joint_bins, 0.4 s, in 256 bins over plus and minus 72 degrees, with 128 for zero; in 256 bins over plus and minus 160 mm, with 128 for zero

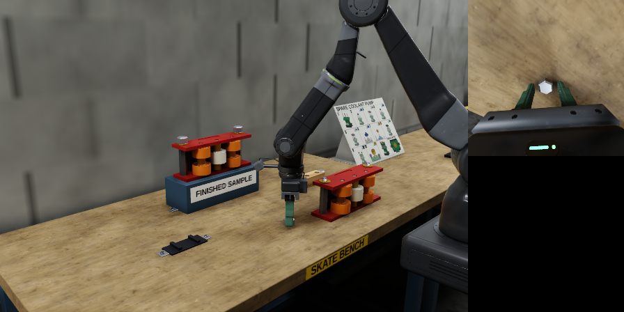R joints -32 47 100 0 34 -10, 468 175 21, 0 0 -100, 66 -75 0, 47. Torso joints 510. Base. Camera -263 1031 504, 72 -64 -26, -67 -74 -1

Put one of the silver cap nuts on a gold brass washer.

128 129 128 128 127 128 16 128 128 128 128
